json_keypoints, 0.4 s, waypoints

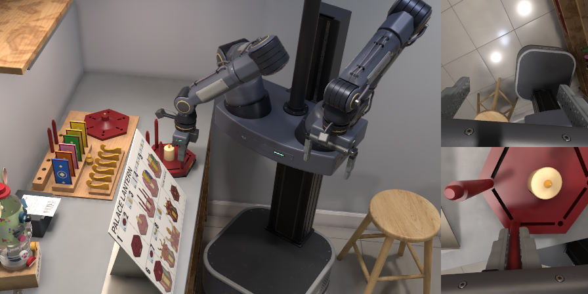R 333 -215 81, 2 -6 -100, -93 -36 0, 12. L 343 285 310, 0 0 -100, 0 -100 0, 110. Base. Camera 1508 696 1292, -66 -43 -62, -58 82 5
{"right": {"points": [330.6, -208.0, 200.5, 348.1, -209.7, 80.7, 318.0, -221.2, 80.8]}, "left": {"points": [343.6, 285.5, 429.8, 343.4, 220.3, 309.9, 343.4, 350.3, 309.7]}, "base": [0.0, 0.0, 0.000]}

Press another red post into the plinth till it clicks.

{"right": {"points": [330.6, -206.8, 181.8, 341.9, -211.6, 62.0, 323.0, -218.8, 62.2]}, "left": {"points": [343.3, 285.9, 429.5, 343.2, 220.7, 309.7, 343.2, 350.7, 309.4]}}
